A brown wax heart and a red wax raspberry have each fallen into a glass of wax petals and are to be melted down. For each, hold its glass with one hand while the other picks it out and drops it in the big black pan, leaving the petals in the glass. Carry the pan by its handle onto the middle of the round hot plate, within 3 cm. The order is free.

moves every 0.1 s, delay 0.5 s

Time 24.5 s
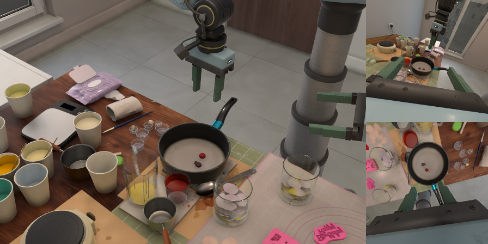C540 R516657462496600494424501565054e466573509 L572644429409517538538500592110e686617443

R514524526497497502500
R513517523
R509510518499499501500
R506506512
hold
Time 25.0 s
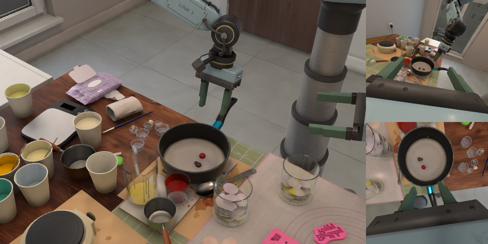C540 R522678474488597481416500555054e469586507 L572644429409517538538500592110e686617443

hold
R500500500
hold
hold
R501506502
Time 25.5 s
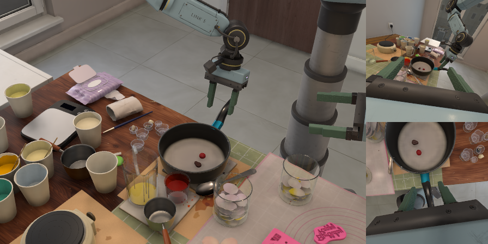C540 R528686485486596478415500552054e472595508 L572643429409517538538500592110e686617443

R503514503
R504524505500501500500
R504531506
R504532505e511518493
R502528502
R501520501
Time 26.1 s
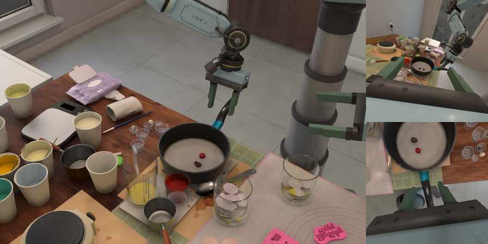C540 R528688486486596478415500552054e473595508 L572643429409517538538500592110e686617443

R500513501
R500506500
hold
hold
R500500500500500500460
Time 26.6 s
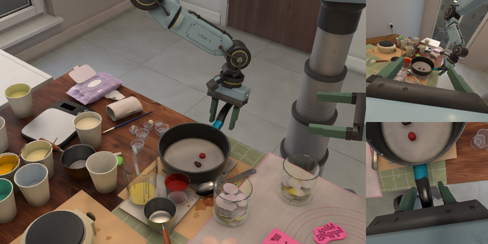C540 R530704488486596478415500553054e478605505 L572643429409517538538500592110e686617443

R500500500500500500460
R500500500500500500460
R501500500500500500469
hold
hold
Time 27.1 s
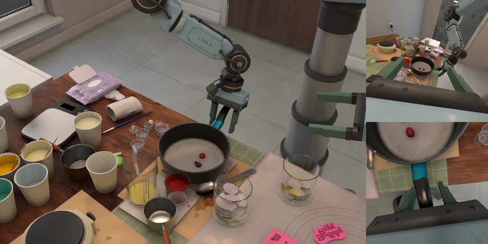C540 R530706488486596478415500553052e479607505 L572643429409517538538500592110e686617443

R500499500
R499498499499500501500
R499495498497500502500
R498490497493500505500
R497485496491500506500
R497478497493500505500
R498473497495500504500
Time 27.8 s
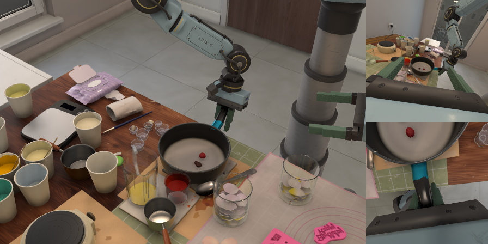C540 R530706488486596478415500553022e479607505 L572643429409517538538500592110e686617443

R500476499
R500483499
R500491500
hold
hold
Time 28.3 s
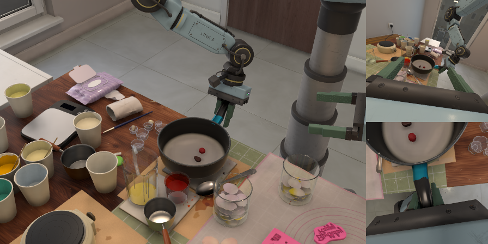C540 R529700487480593470415499553022e479606507 L572643429409517538538500592110e686617443

R501495497497502502500
R504492495496505503500
R508487491496509502500
R512482487497513501500
R514476481498517502500
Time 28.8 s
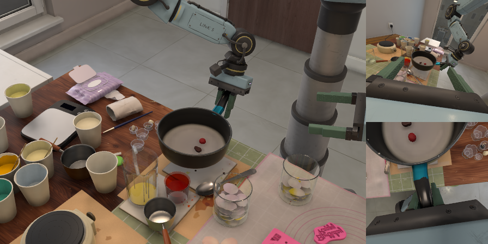C540 R529693487480593469415499553022e477603508 L572643429409517538538500592110e686617443

R515473478498519502500
R514470475497520501500e514513478
R512470473497521501500e514511476
R507470469498521502500e514510477
R500472465499520502500
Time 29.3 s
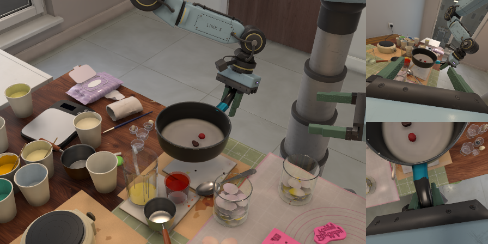C540 R533687482473592472426499568022e479606506 L572643429409517538538500592110e686617443

R484480461498513503500
R469489460498506503500
R462495462
R461497464
R462498465
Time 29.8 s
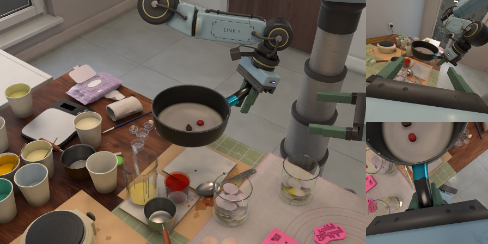C540 R539670465465593487464500593022e487612493 L572644429409517538538500592110e686617443

R462498465
R461498464
R461498464
R462497464
R462497465
